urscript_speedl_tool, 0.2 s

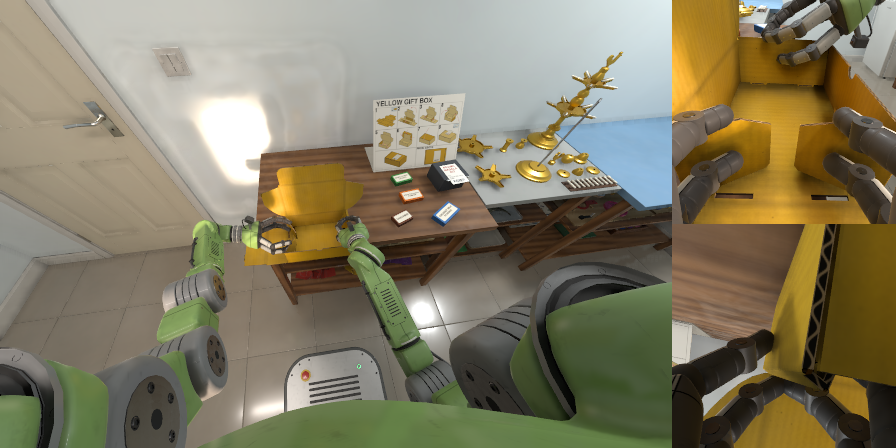R 41 662 463, -15 54 83, -93 21 -30, 15, tips 19 -13 147, 18 19 145, -18 5 147, -18 -6 147. L -172 676 425, 97 22 11, 12 -3 -99, 67, tips 18 41 147, 18 -43 146, -18 -38 146, -18 38 146. Base. Head -8 55. Camera 1515, 0 82 57, 100 0 0

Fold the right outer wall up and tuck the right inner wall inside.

speedl(in_tool([0.006, 0.002, 0.004, 0.00, 0.00, 0.00]), a=5) # right
rq_move(255) # right
set_thumb([0.003, 0.040, -0.018]) # right
set_index([0.000, -0.056, -0.020]) # right
set_middle([0.000, -0.050, -0.030]) # right
set_ring([0.000, 0.050, -0.030]) # right
speedl(in_tool([0.000, 0.000, 0.000, 0.00, 0.00, 0.00]), a=5) # left
rq_move(149) # left
set_thumb([0.000, 0.000, 0.000]) # left
set_index([0.000, 0.000, 0.000]) # left
set_middle([0.000, 0.000, 0.000]) # left
set_ring([0.000, 0.000, 0.000]) # left
set_base([0.000, 0.000, 0.00])
set_head([0.00, 0.00])
